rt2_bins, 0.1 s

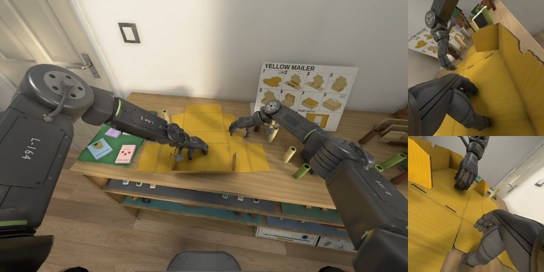R 624 -170 24, 3 12 -99, 21 97 13, 55, tips 13 5 104, 18 73 106, 3 73 105, -10 74 102, -23 75 92. L 514 27 15, 1 0 -100, -41 91 -1, 55, tips 13 -6 105, 17 -73 105, 3 -73 105, -10 -74 102, -23 -74 92. Base. Head 0 49. Camera 130 -2 583, 66 0 -75, 0 -100 0

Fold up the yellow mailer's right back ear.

0 128 128 126 128 128 128 80 128 128 128 128 128 128 128 128 128 128 128 128 128 128 128 128 128 128 128 128 128 127 128 128 128 128 128 128 128 128 128 128 128 128 128 128 128 128 128 128 128 128
